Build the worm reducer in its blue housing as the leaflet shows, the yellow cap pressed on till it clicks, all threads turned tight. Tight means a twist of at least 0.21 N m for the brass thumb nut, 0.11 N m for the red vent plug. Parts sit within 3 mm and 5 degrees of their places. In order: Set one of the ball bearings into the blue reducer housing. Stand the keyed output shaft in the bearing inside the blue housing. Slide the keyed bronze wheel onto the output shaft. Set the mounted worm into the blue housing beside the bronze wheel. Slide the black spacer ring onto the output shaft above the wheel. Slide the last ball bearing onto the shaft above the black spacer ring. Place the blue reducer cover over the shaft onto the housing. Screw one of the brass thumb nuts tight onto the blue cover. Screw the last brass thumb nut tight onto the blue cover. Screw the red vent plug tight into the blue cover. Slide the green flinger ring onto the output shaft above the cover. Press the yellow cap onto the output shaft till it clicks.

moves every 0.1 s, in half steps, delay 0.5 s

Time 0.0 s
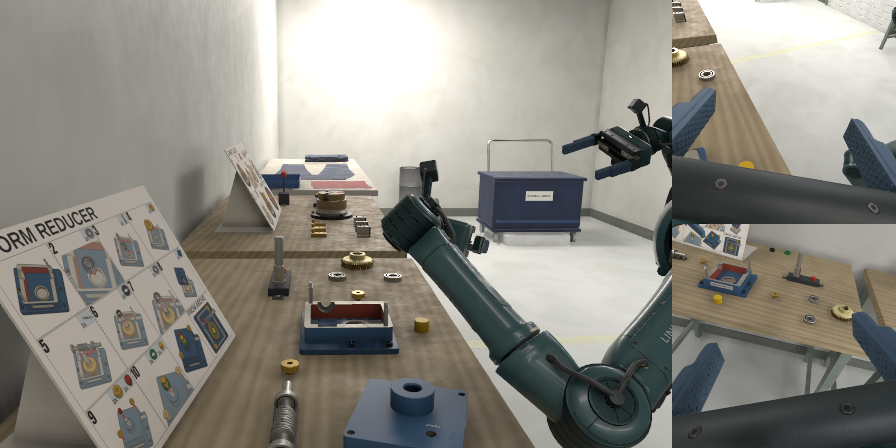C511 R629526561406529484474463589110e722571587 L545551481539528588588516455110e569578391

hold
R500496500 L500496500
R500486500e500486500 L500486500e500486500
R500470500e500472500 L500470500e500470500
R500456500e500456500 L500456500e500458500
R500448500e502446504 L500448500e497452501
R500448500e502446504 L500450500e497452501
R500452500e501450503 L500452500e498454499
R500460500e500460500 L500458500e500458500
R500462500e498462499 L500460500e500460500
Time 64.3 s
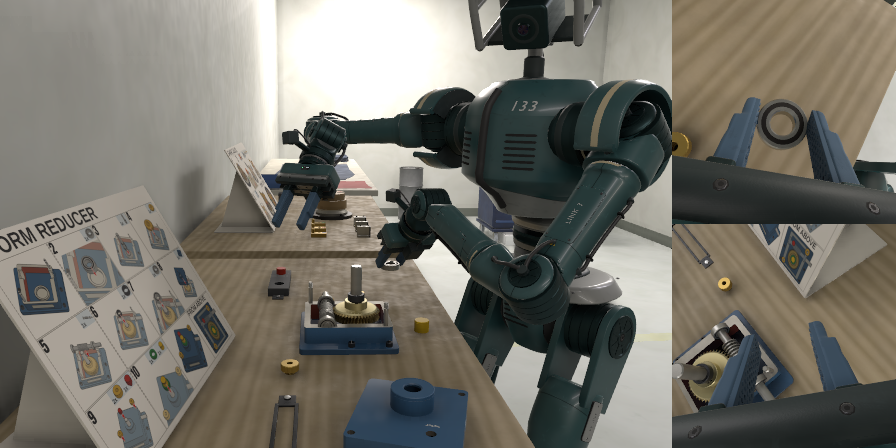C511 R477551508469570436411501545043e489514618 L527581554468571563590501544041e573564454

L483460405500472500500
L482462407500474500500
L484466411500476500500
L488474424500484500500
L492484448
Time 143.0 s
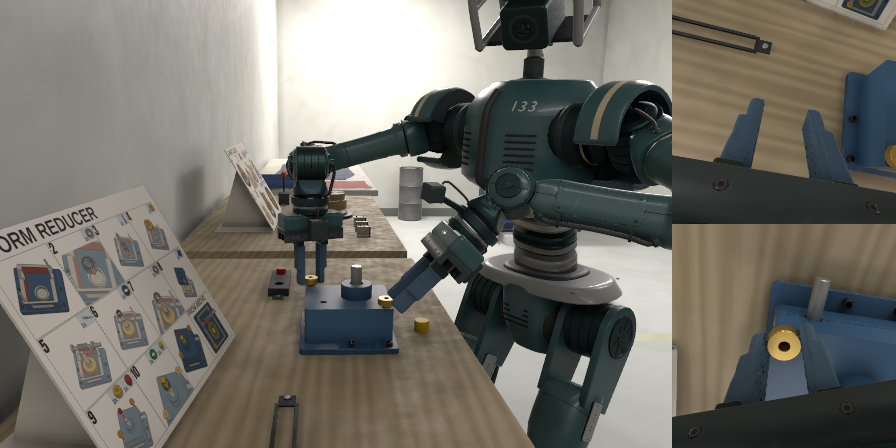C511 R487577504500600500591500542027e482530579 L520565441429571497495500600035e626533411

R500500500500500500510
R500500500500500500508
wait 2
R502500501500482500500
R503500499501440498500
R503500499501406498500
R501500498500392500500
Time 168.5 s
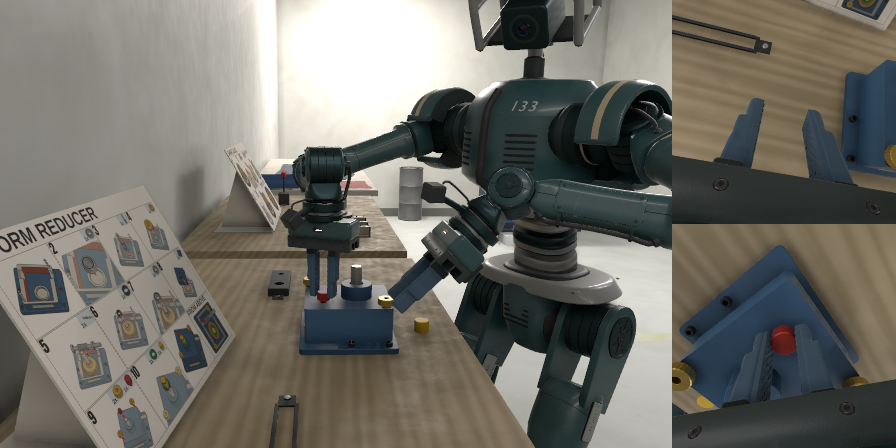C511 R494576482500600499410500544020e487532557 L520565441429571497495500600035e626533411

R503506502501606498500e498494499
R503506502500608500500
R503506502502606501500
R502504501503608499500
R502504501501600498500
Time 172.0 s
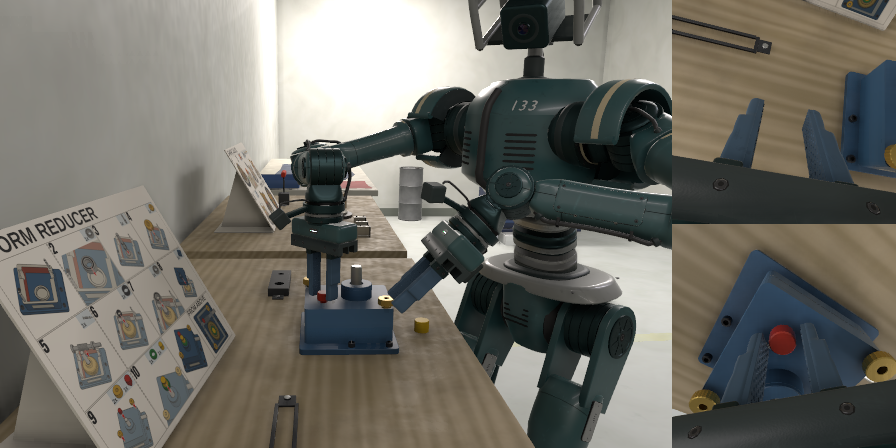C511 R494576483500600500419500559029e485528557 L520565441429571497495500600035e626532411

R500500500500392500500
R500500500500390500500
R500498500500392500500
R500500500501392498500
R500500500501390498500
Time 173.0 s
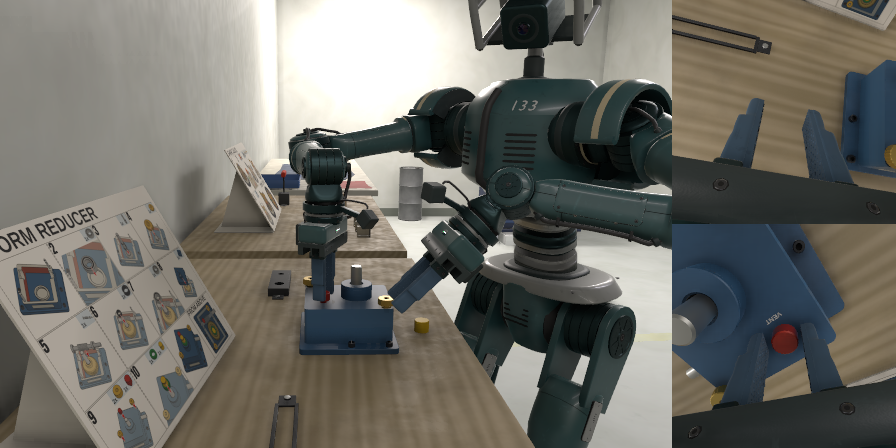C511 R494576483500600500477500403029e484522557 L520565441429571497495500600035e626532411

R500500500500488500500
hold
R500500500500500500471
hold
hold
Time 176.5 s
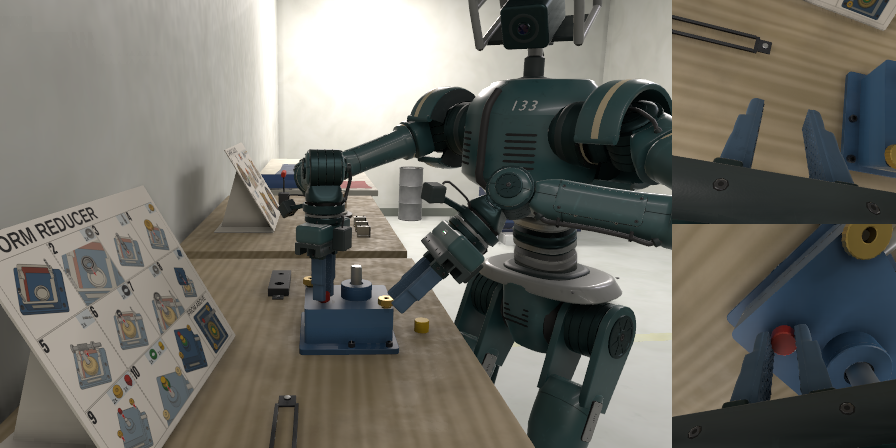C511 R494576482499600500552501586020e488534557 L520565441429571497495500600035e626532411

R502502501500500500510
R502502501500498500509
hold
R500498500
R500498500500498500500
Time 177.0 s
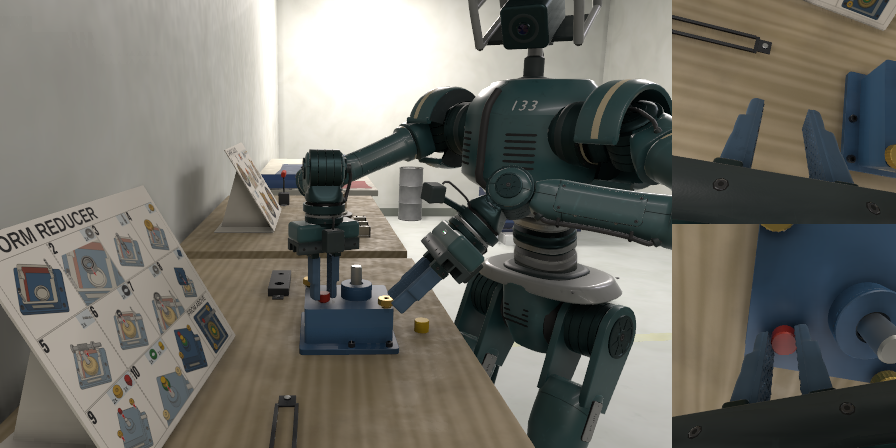C511 R494576482500600500589500546020e489537556 L520565441429571497495500600035e626532411

R500500500500466500500
R500500500500422500500
R500500500501398498500
R498498499501392498500
R500500500500392500500
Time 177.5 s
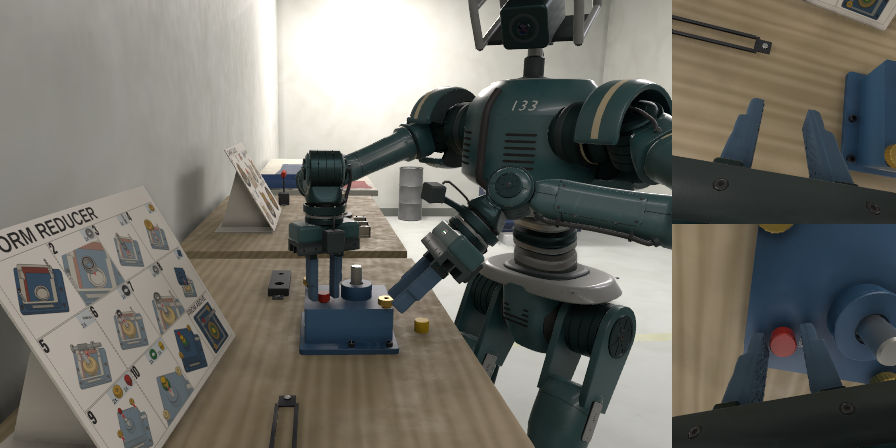C511 R494577483500600500588500547029e489537556 L520565441429571497495500600035e626532411

R500500500498390499500
R500500500499390497500
R498500499500392500500
R500500500500392500500
R500500500500390500500
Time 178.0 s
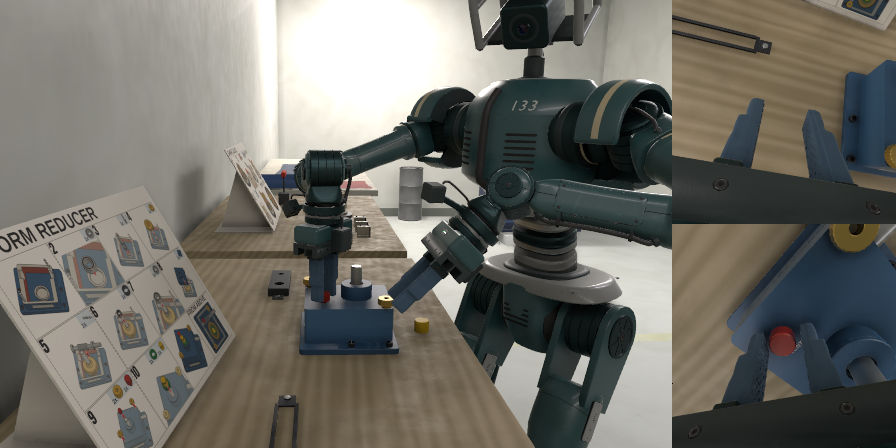C511 R494577483500600500543500590029e487534556 L520565441429571497495500600035e626532411

R500498500500390500500
R500500500501392498500
R500500500501392498500
R500500500499390497500
R500500500498390499500
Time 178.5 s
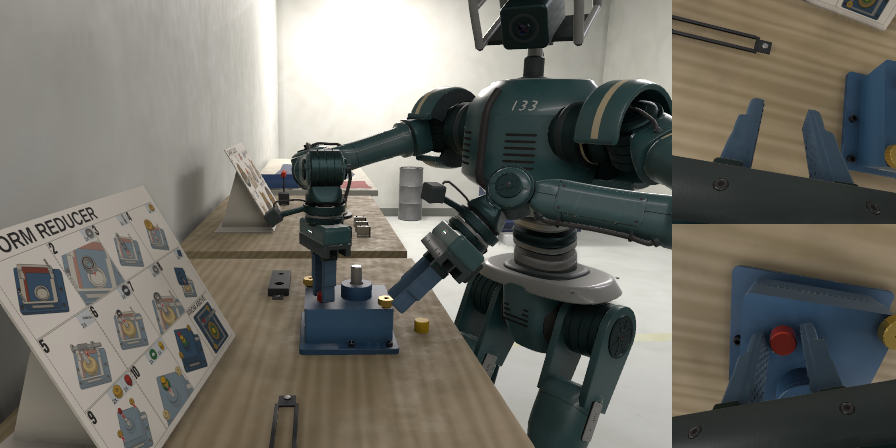C511 R494577483500600500448500586029e486529557 L520565441429571497495500600035e626532411

R500500500500392500500
R500498500500392500500
R500500500501390498500
R500500500501392498500
R500500500501392498500
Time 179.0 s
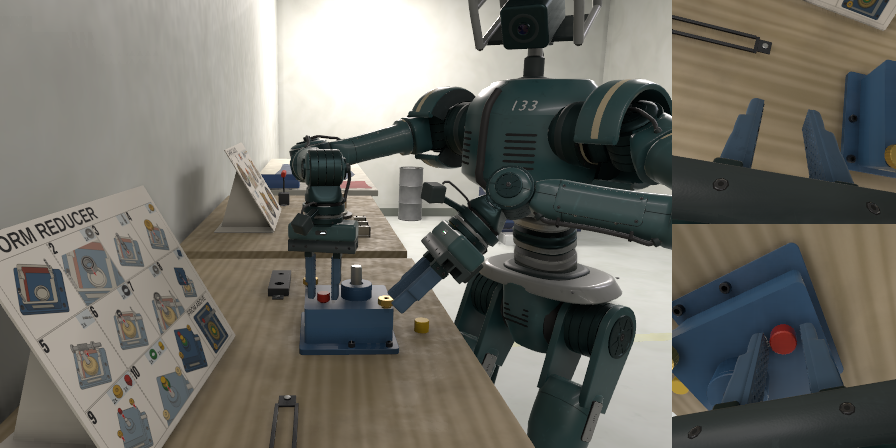C511 R494577483500600500400500504029e485526557 L520565441429571497495500600035e626532411

R500500500498390499500
R500500500498390499500
R500500500500390500500
R500500500501394498500
R500500500501412498500
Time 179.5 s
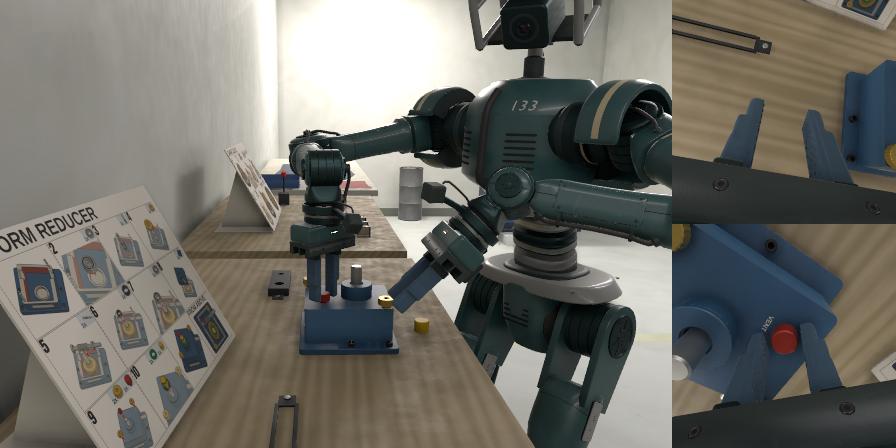C511 R494577483500600500441500419029e484523557 L520565441429571497495500600035e626532411

R500500500500438500500
R500500500500466500500
hold
hold
R500500500500500500471
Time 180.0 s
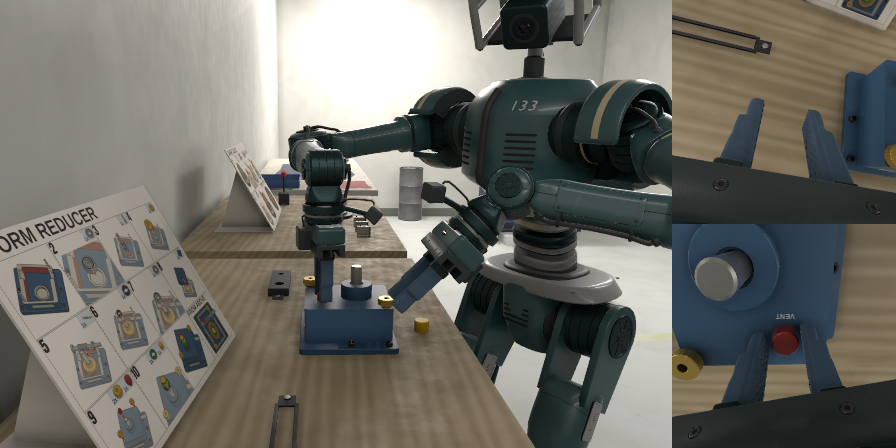C511 R494577483500600500534500406029e484520557 L520565441429571497495500600035e626532411

hold
hold
hold
R499500502500504500500
R499500502500538500500
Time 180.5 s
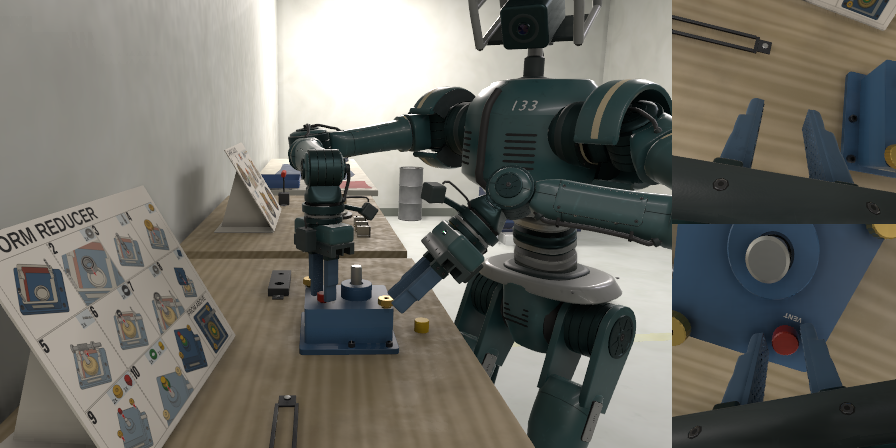C511 R494577483500600500560500420029e484520557 L520565441429571497495500600035e626532411

R499500502500580500500
R499500502501606503500
R499500502501614503500e503516499
R499500502502614501500
R499500502500612500500
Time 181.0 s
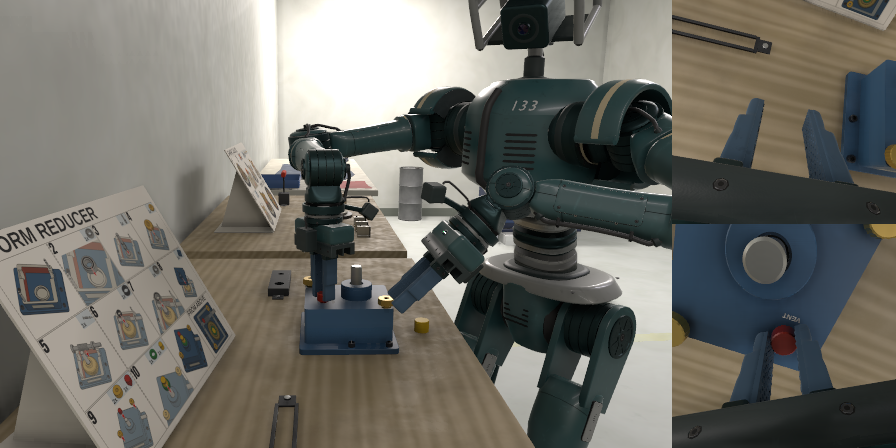C511 R494577482501600500558500418020e484520557 L520565441429571497495500600035e626532411

R499500502501614503500
R499500502502614501500
R499500502502612501500
R499500502502612501500
R499500502502614501500
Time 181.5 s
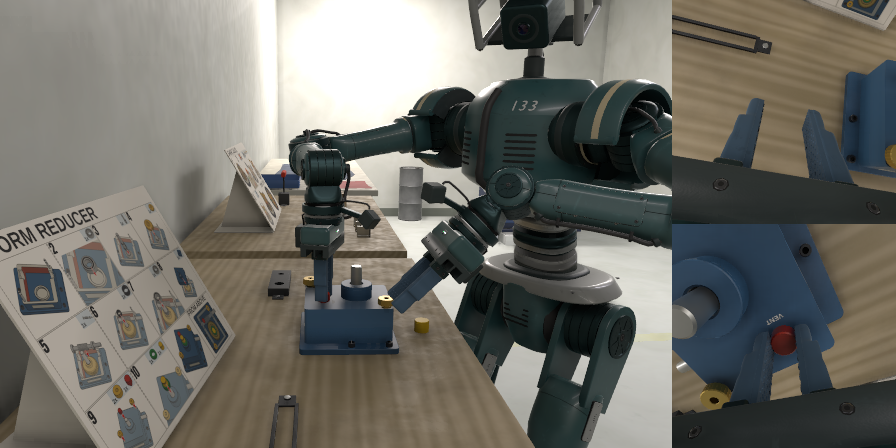C511 R494577482501600500468500405020e484523557 L520565441429571497495500600035e626532411

R499500502502614501500
R499500502502612501500
R501500503502612501500
R501500503502612501500
R501500503502614501500
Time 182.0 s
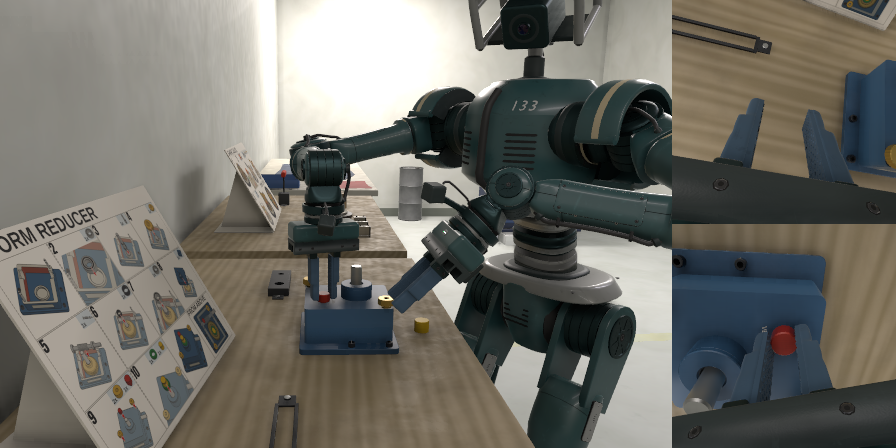C511 R494577482501600499402500478020e485525557 L520565441429571497495500600035e626532411

R501500503502614501500
R501500503502612501500
R501500503502612501500
R501500503502612501500
R501500503502612501500
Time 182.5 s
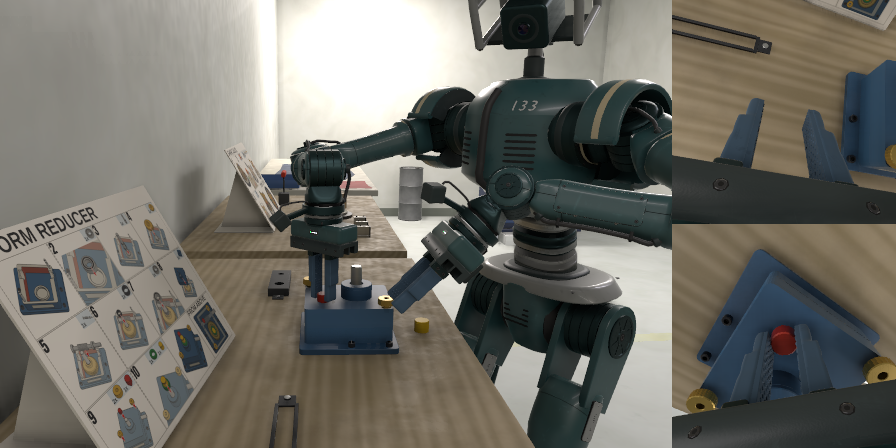C511 R494577482500600499430501571020e486528557 L520565441429571497495500600035e626532411

R501500503502612501500
R501500503502612501500
R501500503502610501500
R501500503503578499500
R501500503503534499500
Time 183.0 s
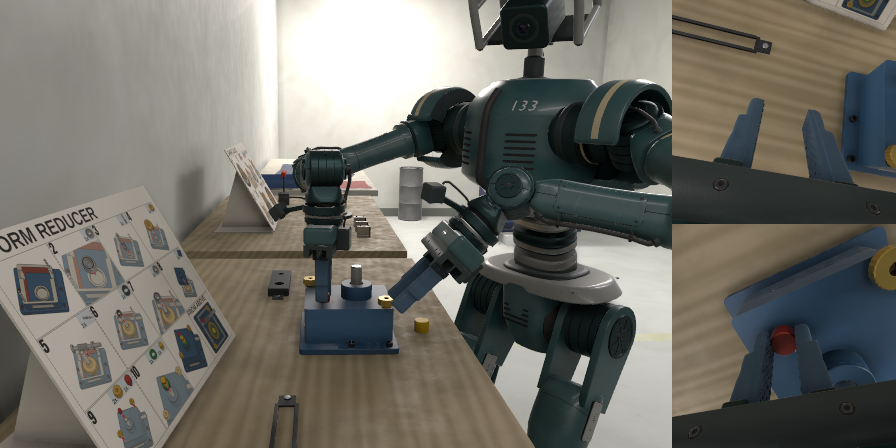C511 R494577482500600499524501597020e487532557 L520565441429571497495500600035e626532411

hold
hold
R501500503501500498510
R501500503501500498509
hold
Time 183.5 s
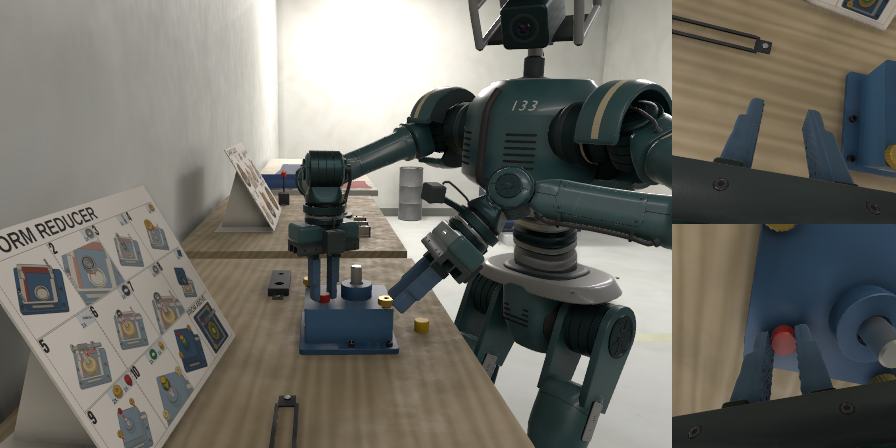C511 R494577482500600500588500547020e488536556 L520565441429571497495500600035e626532411

R501500498502498501500
R501500498502496501500
R501500498500464500500
R500500500501422498500
R500500500500398500500
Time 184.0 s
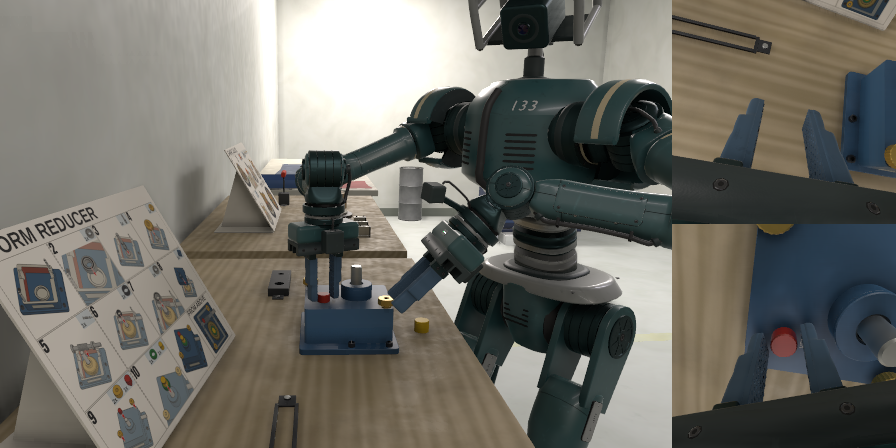C511 R494577483500600500589500546029e488536557 L520565441429571497495500600035e626532411

R500500500498392499500
R500500500499392497500
R498498499501390498500
R500500500500390500500
R500500500500390500500
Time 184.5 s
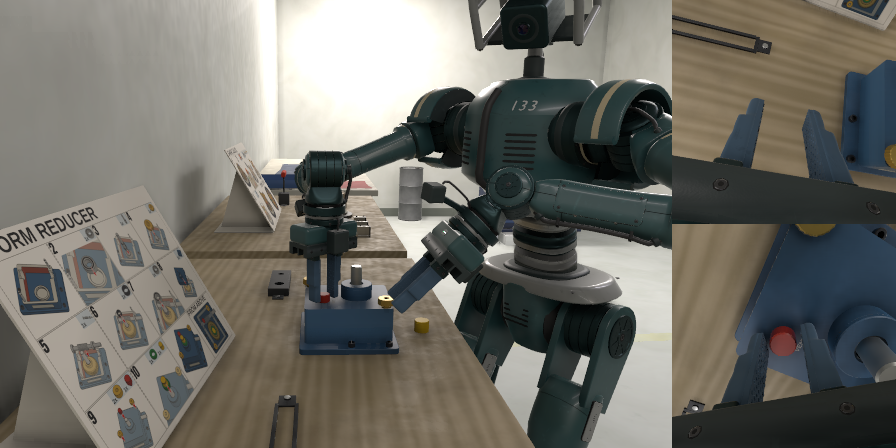C511 R494577483500600501567500575029e488535556 L520565441429571497495500600035e626532411

R499500502500392500500
R498498499500392500500
R500500500499390497500
R500500500499390497500
R500500500500392500500
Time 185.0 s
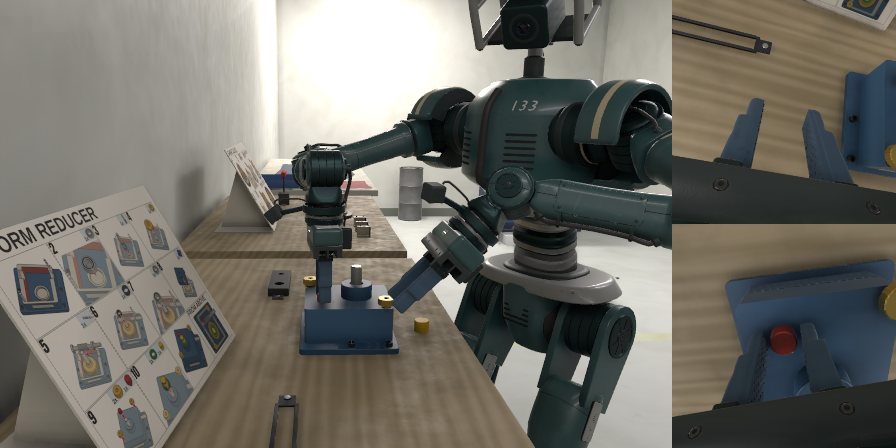C511 R494577483500600500475500597029e486530557 L520565441429571497495500600035e626532411

R500500500500392500500e499496497
R500500500501392498500
R500500500501390498500
R500500500498390499500
R500500500498390499500
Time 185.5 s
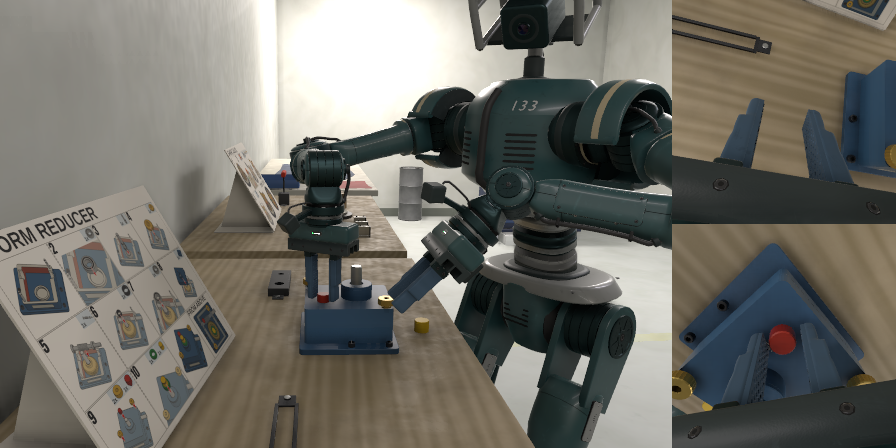C511 R494577483500600500406500533029e485527557 L520565441429571497495500600035e626532411

R500500500500392500500
R500500500500392500500
R500500500501390498500
R500500500501390498500
R500500500500392500500
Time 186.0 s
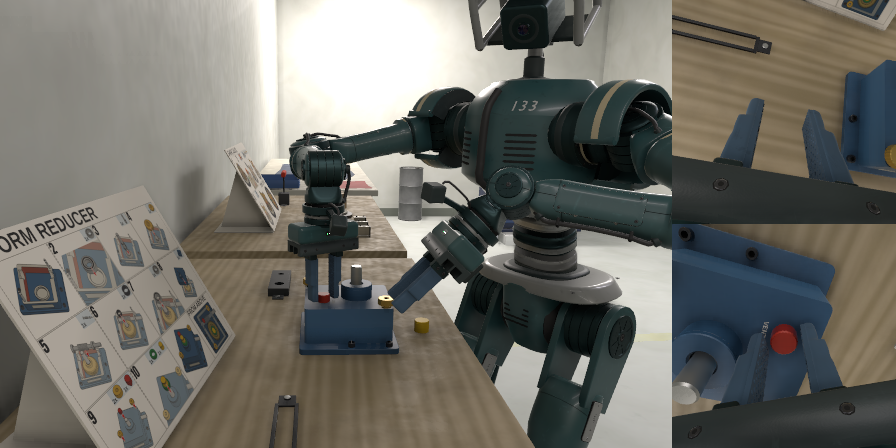C511 R494577483500600500420500440029e485525557 L520565441429571497495500600035e626533411

R500500500500394500500
R500500500500412500500
R500498500501438498500
R500500500501466498500
R500500500
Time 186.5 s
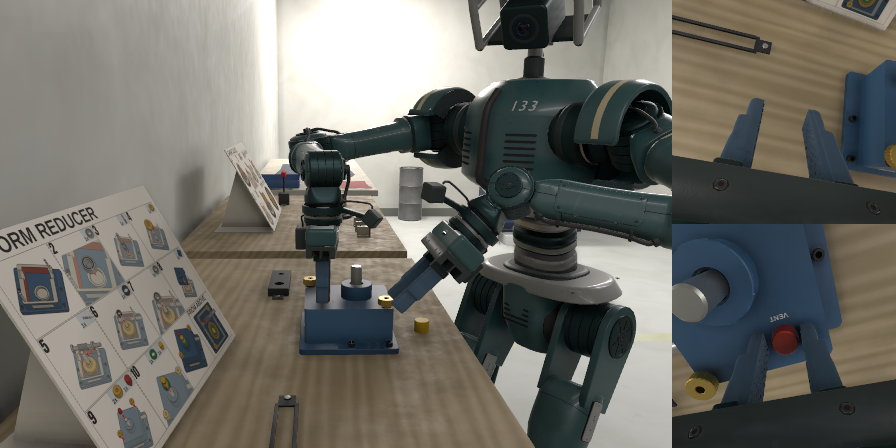C511 R494577483500600500506500400029e484522557 L520565441429571497495500600035e626533411

hold
R500500500500500500495
hold
R500500500500502500495
hold
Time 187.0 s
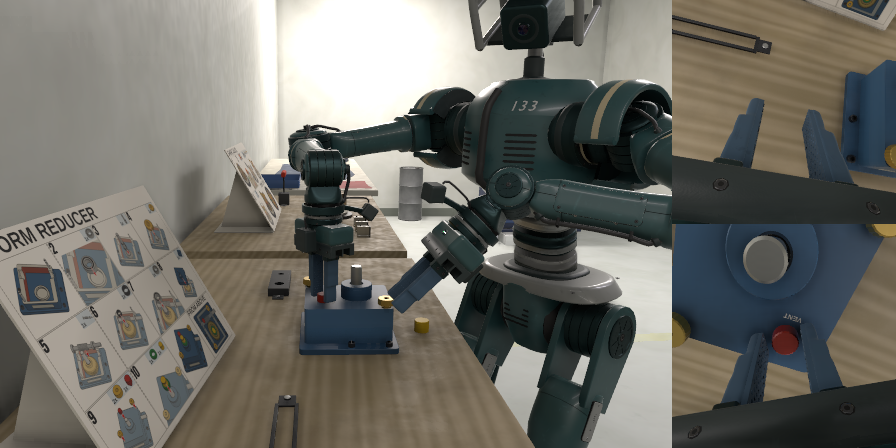C511 R494577483500600501560500420029e484520557 L520565441429571497495500600035e626533411

R499500502500500500495
hold
R499500502500502500495
R499500502500534500500
R499500502499574502500
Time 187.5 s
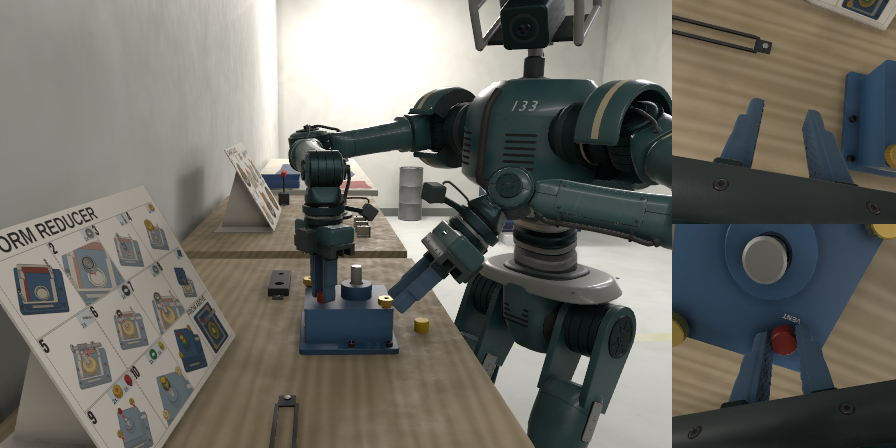C511 R494577482501600500560500420021e484520557 L520565441429571497495500600035e626533411

R499500502501598503500
R499500502502606501500
R499500502500608500500
R499500502499606502500
R499500502502604501500
R499500502502604501500
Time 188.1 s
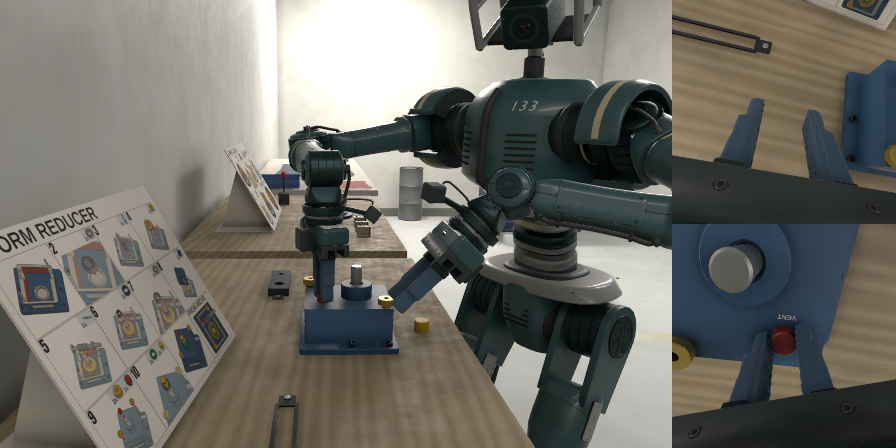C511 R494577482500600500531500405021e484521557 L520565441429571497495500600035e626533411

R499500502501606503500
R499500502502606501500
R499500502502604501500
R499500502501604503500
R499500502501604503500
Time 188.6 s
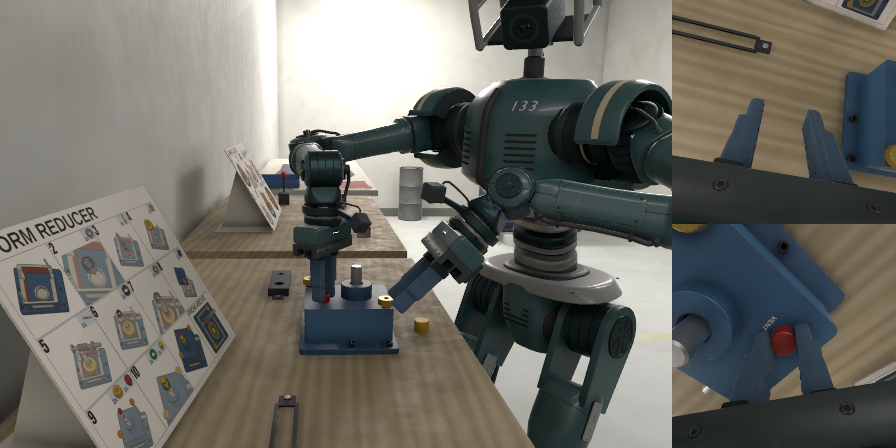C511 R494577482501600500440500420021e484523557 L520565441429571497495500600035e626533411

R499500502500606500500
R499500502502606501500
R499500502502604501500e506518499
R499500502502604501500
R501500503502604501500
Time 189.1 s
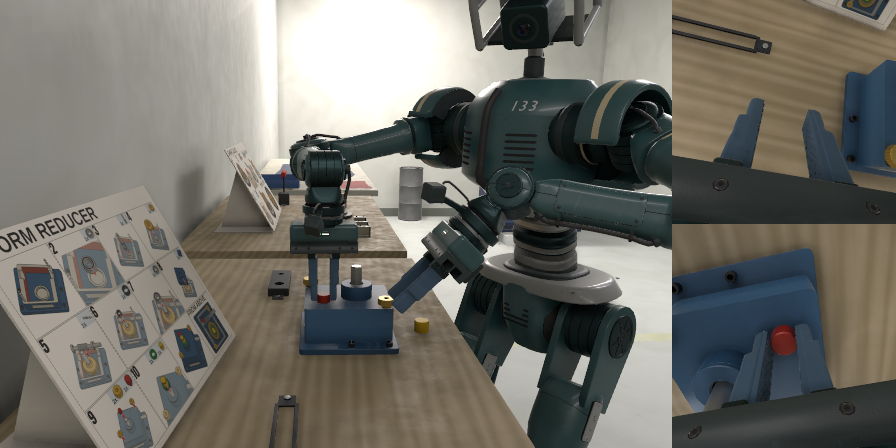C511 R494577482500600499400500501021e485525557 L520565441429571497495500600035e626533411

R501500503502606501500
R501500503502604501500
R501500503502596501500
R501500503502584501500
R501500503502578501500
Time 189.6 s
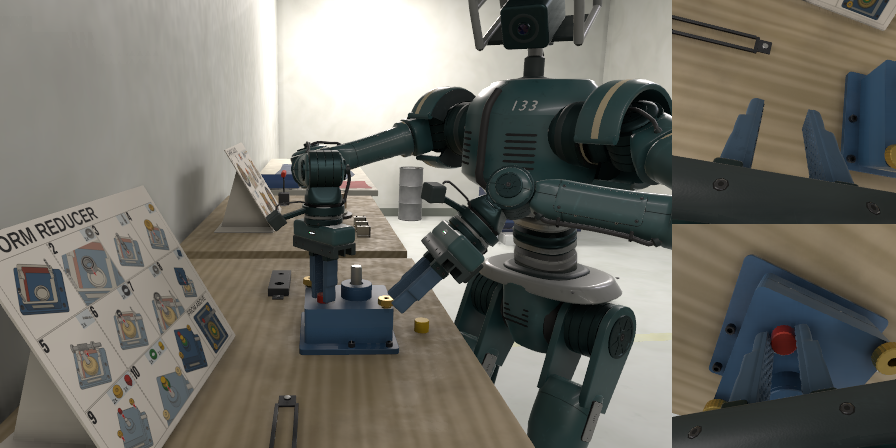C511 R494577482500600499442501582021e486529557 L520565441429571497495500600035e626532411

R501500503502578501500
R501500503502578501500
R499500502502578501500
R501500503501576498500
R501500503501576498500
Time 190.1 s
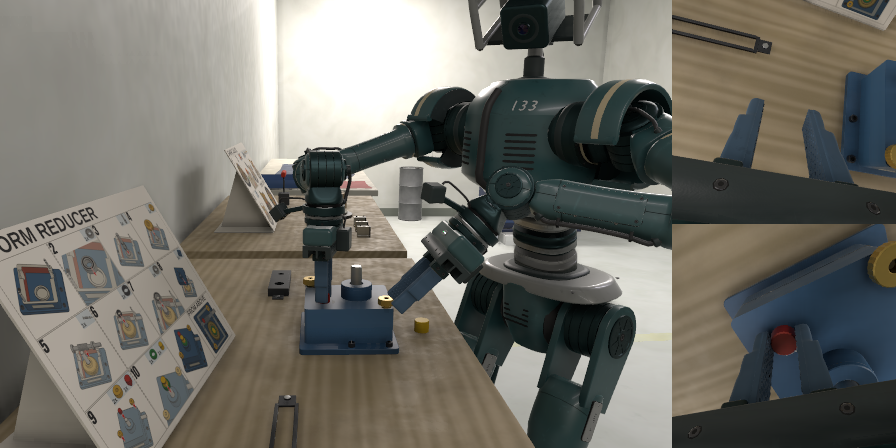C511 R494577482500600499523501597021e487532557 L520565441429571497495500600035e626532411

R502500501500554500500
hold
R503500499500506500500
hold
R502500501500500500505
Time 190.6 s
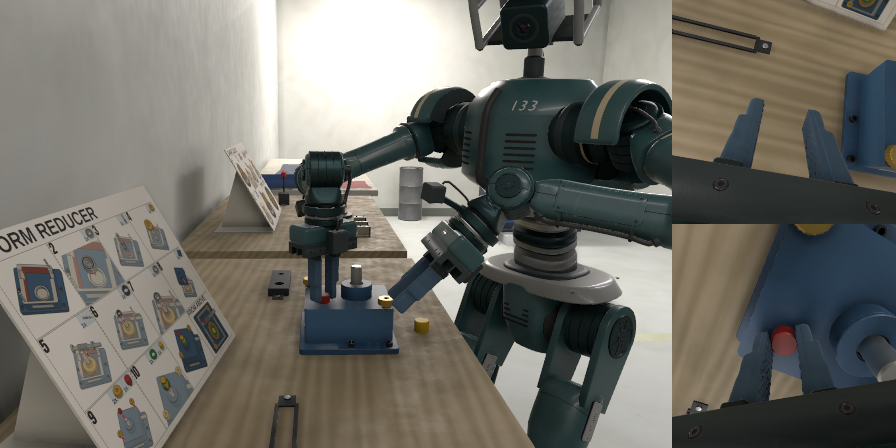C511 R494577483500600500579500561021e488535557 L520565441429571497495500600035e626532411

hold
R502500501501500498492
hold
hold
R500500500500506500500
R500500500500514500500
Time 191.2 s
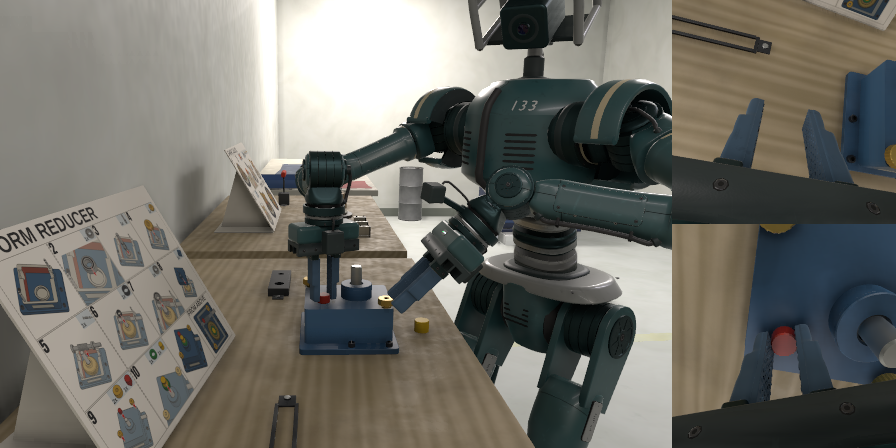C511 R494577483499600500588501547020e489536556 L520565441429571497495500600035e626532411

R499500502500520500500
R499500502500522500500
R499500502500522500500
R500500500500522500500
R500500500500516500500
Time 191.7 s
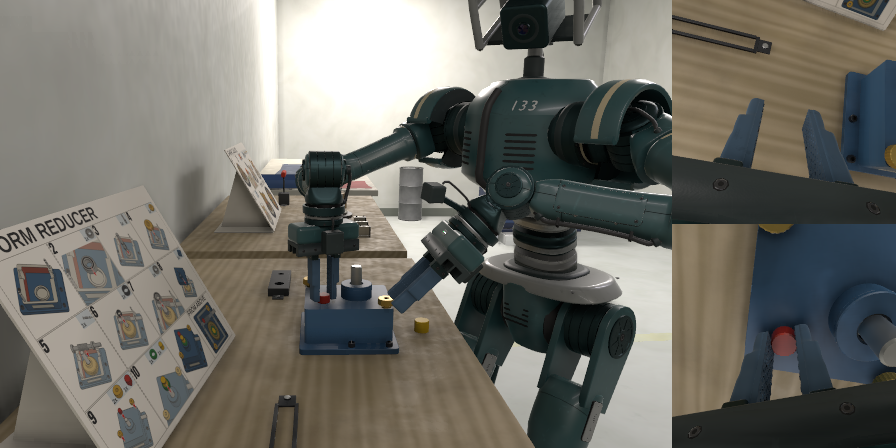C511 R494577483500600500589500545020e489536556 L520565441429571497495500600035e626532411

hold
hold
R500500500500502500510
R500500500500502500508
hold
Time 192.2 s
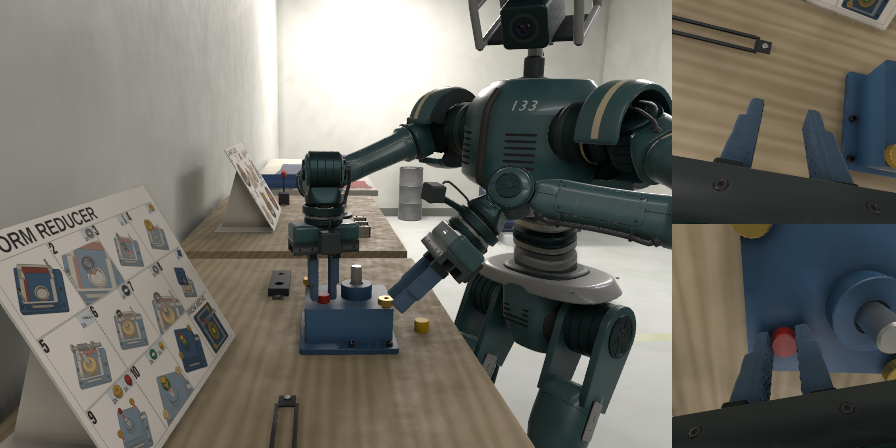C511 R494577483500600500596500529021e489537556 L520565441429571497495500600035e626532411

hold
hold
R500486500
R497470501500496500534
R485466509500488504500
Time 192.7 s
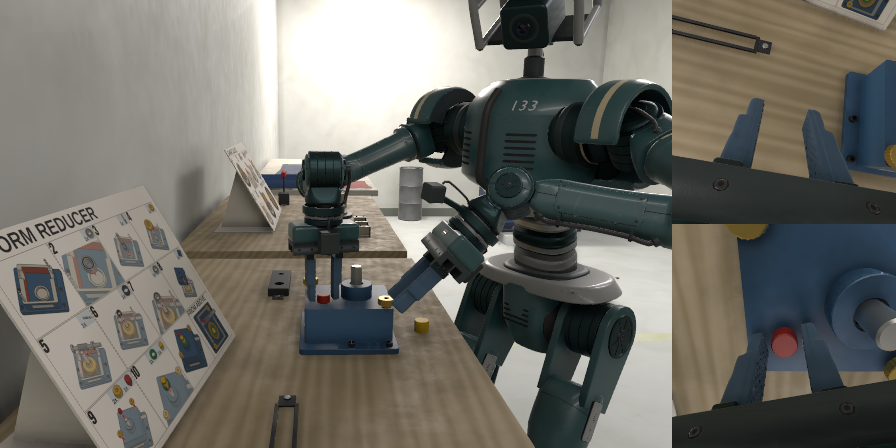C511 R494577483500600500596500528028e489537556 L520565441429571497495500600035e626532411

R467474520496478510500
R440484533495466516500
R420488547495454523500
R407492556498446527500
R404496556499446528500
R403502555501446529500
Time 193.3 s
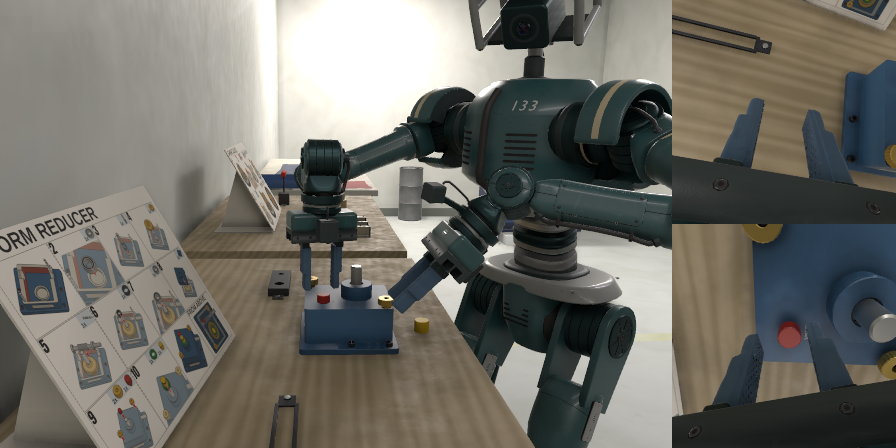C511 R492572484498600500594502533043e488535557 L520565441429571497495500600035e626532411

R404504554503446530500
R406508555506446532500
R406510555508448533500
R406512555511450535500
R404514556513450536500
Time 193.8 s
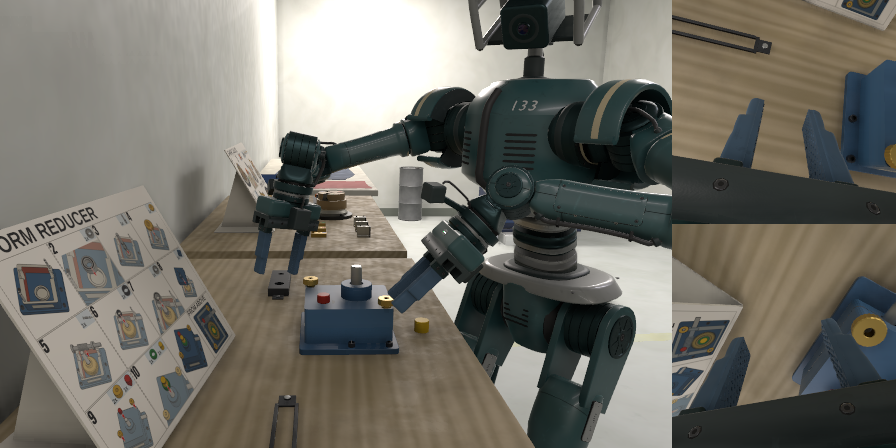C511 R470570497478597491569522569062e483530573 L520565441429571497495500600035e626532411

R408518554516452535500
R407522553518454537500
R408524551519456538500
R408526551521456539500
R411534549522460537500
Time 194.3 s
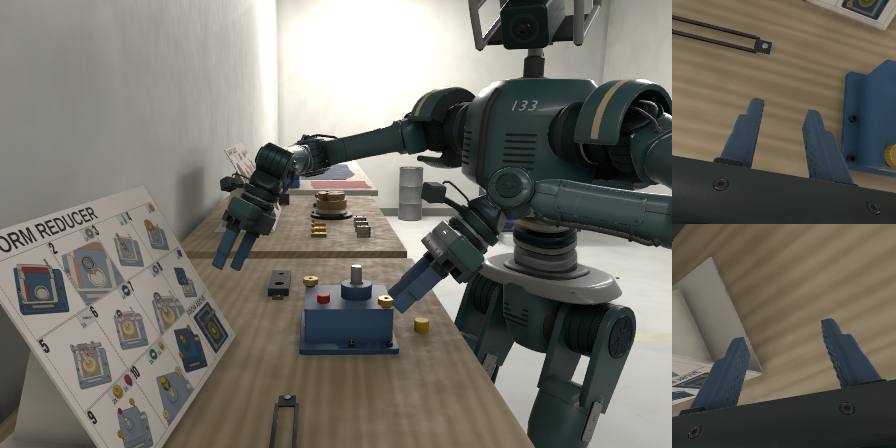C511 R445572511456588482522530593062e482527593 L520565441429571497495500600035e626532411

R413538546523464535500
R431540533515476526500
R452538520e499508490
R477526507
R490510501
